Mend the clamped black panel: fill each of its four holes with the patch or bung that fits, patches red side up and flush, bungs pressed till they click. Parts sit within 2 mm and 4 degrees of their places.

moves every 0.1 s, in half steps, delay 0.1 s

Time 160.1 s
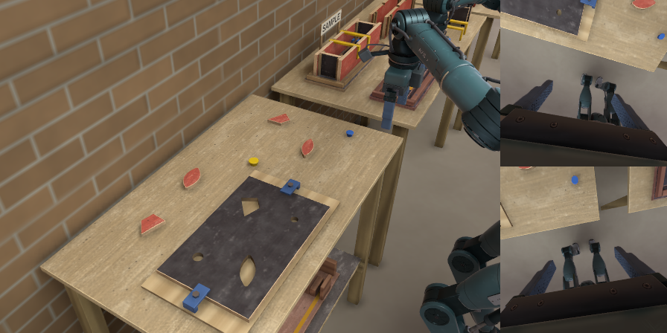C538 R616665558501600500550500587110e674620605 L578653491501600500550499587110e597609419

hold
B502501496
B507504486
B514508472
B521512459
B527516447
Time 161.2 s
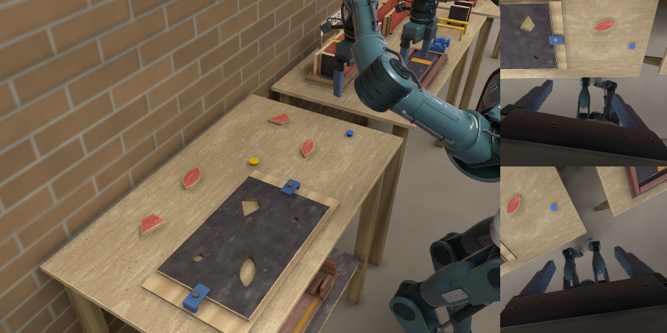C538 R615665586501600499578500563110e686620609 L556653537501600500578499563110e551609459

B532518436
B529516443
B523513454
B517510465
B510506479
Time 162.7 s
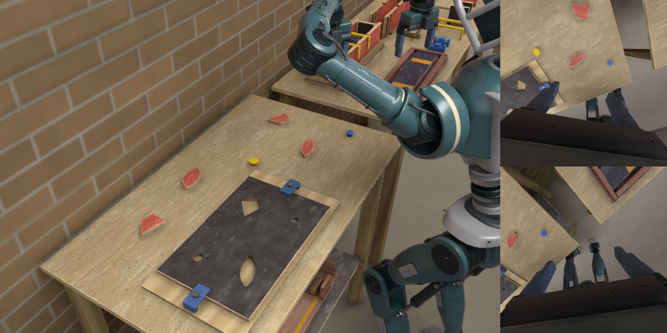C538 R620665600500600499588500547110e694620609 L546663571500600500597500523079e528614498

L462572559500554500500e494530546
L462572559500554500500e496534548
L462572559502554500500e496538548
L460572559502554502500e500538550
L460574559502556502500e504540552
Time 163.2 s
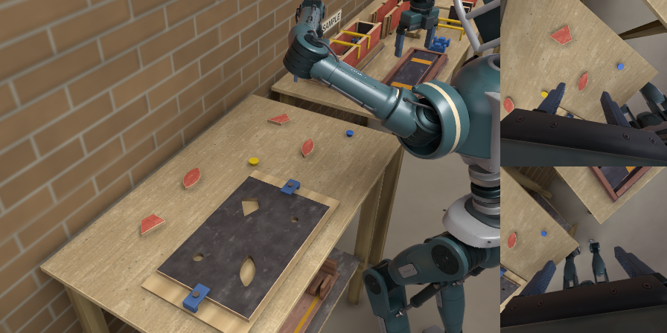C538 R619665600501600499588500547110e694620609 L536683586500600500596500472067e527624512

L462574559500556500500
L462572559500554500500
L462572559502554502500
L462570559502554502500
L466564553502550500500
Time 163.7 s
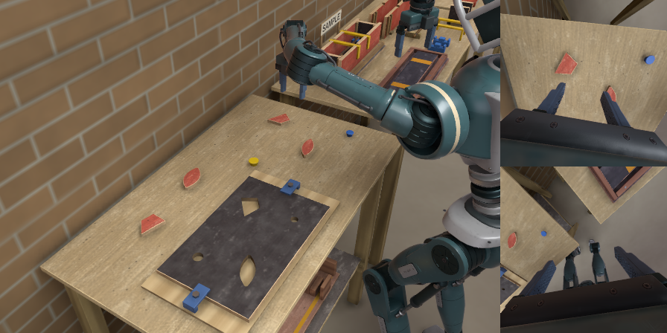C538 R619665600501600499588500547110e694620609 L525704602500600499569499428067e531638528

L470556547502544500500
L477540535502530502500
L487524524502520502500
L494510512
L498502504500502500500
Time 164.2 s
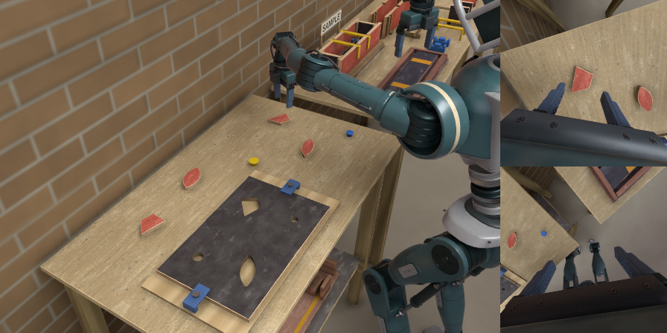C538 R619665600501600499588500547110e694620609 L520714610500600500548500412067e536647537

hold
hold
L500500500
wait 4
L498514500e502502502
L496530498e502506502
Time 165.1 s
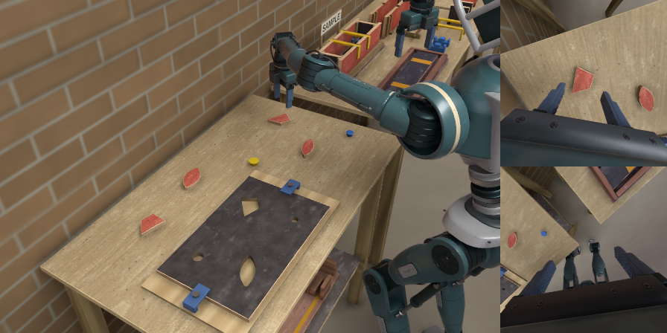C538 R619665600501600499588500547110e694620609 L520714610500600500548500412067e537647538

L496548498
L496558498
L496556498
L498544498
L500532500
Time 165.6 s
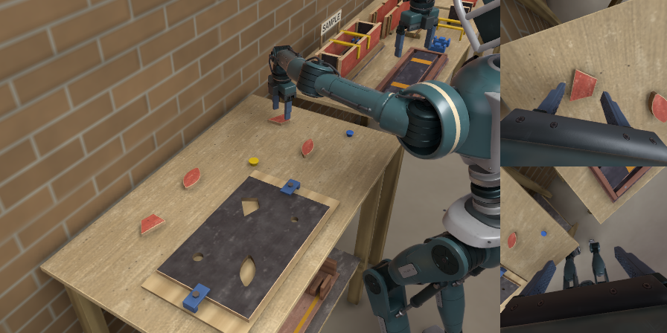C538 R619665600501600499588500547110e694620609 L518727609500600500548500412067e537654539

L500522500
L500512500
hold
hold
L500500500
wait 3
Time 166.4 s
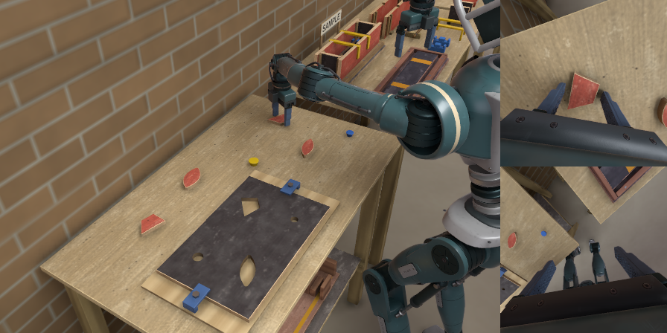C538 R619665600501600499588500547110e694620609 L519731609500600500548500412067e538656539

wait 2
L500502500500500500460
L500502500500500500460
L500502500500500500460
L500500500500500500460
L500500500500500500460
L500500500500500500490
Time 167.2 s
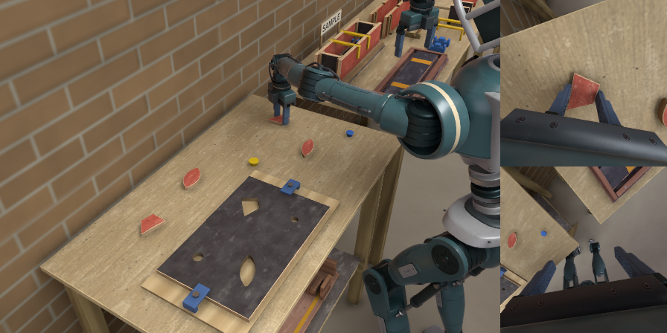C538 R619665600501600499588500547110e694620609 L519732609500600500548500412044e538656539

L500500500500500500490
L500500500500500500490
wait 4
L500480500
L500456498
L496434490500498500500
L491430476500494500500e475448469
